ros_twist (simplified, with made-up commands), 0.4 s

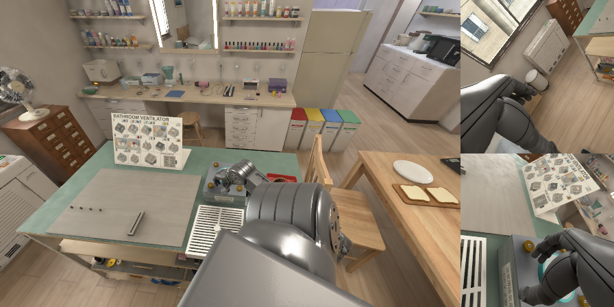R 332 -463 150, 2 -2 -100, 94 -34 3, 44, tips 13 11 104, 20 67 105, 6 67 105, -8 34 56, -17 33 50. L 383 415 421, 0 0 -100, -100 0 0, 81, tips 13 10 103, 18 -89 104, 3 -90 105, -11 -90 102, -24 -88 86. Base. Head -62 42. Camera 90 -74 757, 34 -66 -67, -89 -46 0

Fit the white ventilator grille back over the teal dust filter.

right_twist: {linear: {x: -0.058, y: 0.183, z: -0.067}, angular: {x: 0.02, y: 0.02, z: -0.02}}
right_gripper: {position: 0.044}
right_thumb: {thumb_x: 0.000, thumb_y: 0.000, thumb_z: 0.000}
right_index: {index_x: 0.000, index_y: 0.000, index_z: 0.000}
right_middle: {middle_x: 0.000, middle_y: 0.000, middle_z: 0.000}
right_ring: {ring_x: 0.000, ring_y: 0.000, ring_z: 0.000}
right_little: {little_x: 0.000, little_y: 0.000, little_z: 0.000}
left_twist: {linear: {x: 0.000, y: 0.001, z: 0.000}, angular: {x: 0.00, y: 0.00, z: 0.00}}
left_gripper: {position: 0.081}
left_thumb: {thumb_x: 0.000, thumb_y: 0.000, thumb_z: 0.000}
left_index: {index_x: 0.000, index_y: 0.000, index_z: 0.000}
left_middle: {middle_x: 0.000, middle_y: 0.000, middle_z: 0.000}
left_ring: {ring_x: 0.000, ring_y: 0.000, ring_z: 0.000}
left_little: {little_x: 0.000, little_y: 0.000, little_z: 0.000}
cmd_vel: {linear: {x: 0.000, y: 0.000}, angular: {z: 0.000}}
head: {pan: 0.00, tilt: 0.00}
